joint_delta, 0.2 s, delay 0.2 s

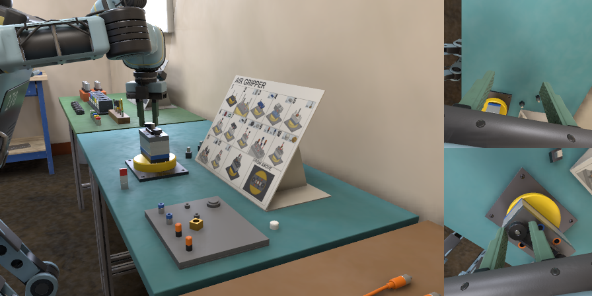R joints 121 0 -100 86 99 -81 21, 445 76 136, 0 0 -100, 89 -45 0, 32. L joints 127 65 -77 106 -77 111 -36, 441 362 305, 0 0 -100, 99 17 0, 68. Torso joints 433. Base. Camera 359 -1083 381, 25 93 -28, 96 -27 -1

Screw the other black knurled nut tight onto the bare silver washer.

R500500500500500500501468 B500500500
